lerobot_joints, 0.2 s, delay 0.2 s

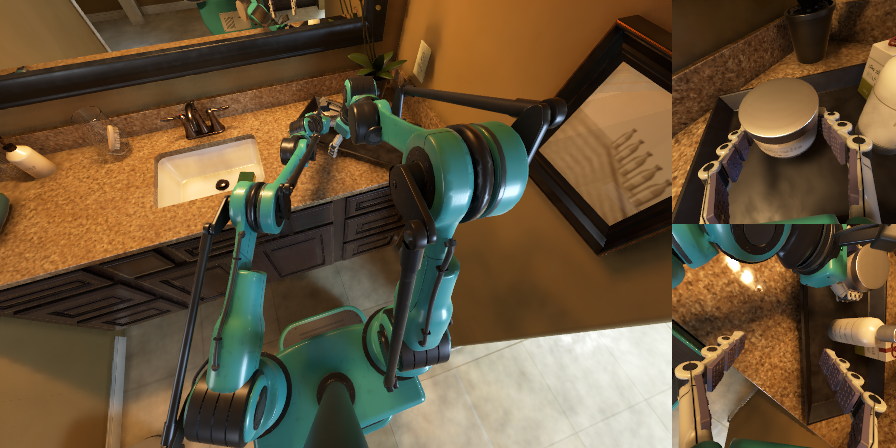R joints 7 22 120 4 68 137, 638 -240 1045, 37 1 -93, 53 -82 20, 97. L joints -24 72 117 29 32 147, 868 -268 957, 67 -58 -47, -66 -76 0, 80. Torso joints 173. Camera 39 -22 1662, 45 -14 -88, -31 -95 0
{"right_j1.pos": 7.1, "right_j2.pos": 21.5, "right_j3.pos": 120.2, "right_j4.pos": 3.6, "right_j5.pos": 68.2, "right_j6.pos": 137.2, "right_grip.pos": 84, "left_j1.pos": -24.1, "left_j2.pos": 72.0, "left_j3.pos": 117.0, "left_j4.pos": 28.6, "left_j5.pos": 32.2, "left_j6.pos": 147.1, "left_grip.pos": 69, "t1.pos": 173.3}

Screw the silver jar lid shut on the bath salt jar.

{"right_j1.pos": 7.1, "right_j2.pos": 21.5, "right_j3.pos": 120.2, "right_j4.pos": 3.6, "right_j5.pos": 68.2, "right_j6.pos": 137.2, "right_grip.pos": 84, "left_j1.pos": -24.2, "left_j2.pos": 77.9, "left_j3.pos": 117.8, "left_j4.pos": 28.6, "left_j5.pos": 31.6, "left_j6.pos": 147.2, "left_grip.pos": 57, "t1.pos": 173.4}
